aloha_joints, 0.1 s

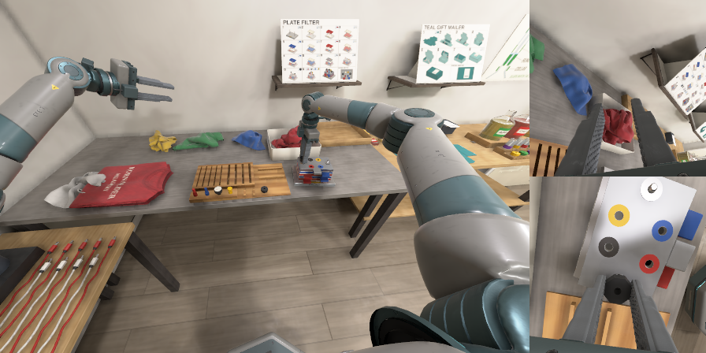R joints 93 43 -97 63 -86 86 119, 740 -423 120, 0 0 -100, -99 16 0, 31. L joints 87 27 -60 61 -78 49 -136, 906 92 416, 57 -74 -35, -3 -45 89, 34. Torso joints 677. Base. Head -18 41. Camera 137 -27 611, 72 -24 -66, -31 -95 0
[1.519, 0.477, -1.054, 1.068, -1.370, 0.850, -2.366, 0.27, 1.618, 0.746, -1.701, 1.101, -1.500, 1.494, 2.086, 0.24, 0.677, 0.000, 0.000, 0.000, -0.319, 0.712]

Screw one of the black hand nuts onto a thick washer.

[1.519, 0.477, -1.054, 1.067, -1.370, 0.850, -2.366, 0.27, 1.619, 0.745, -1.706, 1.100, -1.497, 1.493, 2.731, 0.15, 0.677, 0.000, 0.000, 0.000, -0.319, 0.712]
